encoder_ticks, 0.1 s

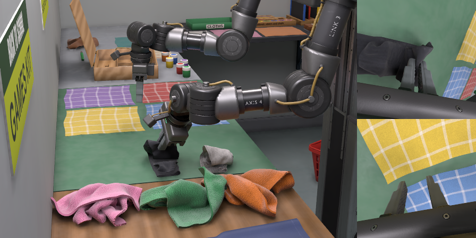R joints 15 -4 23 90 -44 -102 31, 491 -313 887, 6 -1 -100, -17 -99 0, 36. L joints 11 2 -13 81 -60 -50 80, 477 30 858, 24 -56 -79, 4 -81 58, 8. Torso joints 931. Base. Camera 705 1404 1437, -18 -92 -34, -98 20 -1
2213,2006,2314,3075,1543,889,2400,36,2178,2071,1904,2972,1367,1480,2959,8,931,0,0,2048

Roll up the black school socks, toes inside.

2213,2006,2315,3075,1543,889,2400,36,2158,2078,1922,2957,1394,1540,2931,8,931,0,0,2048
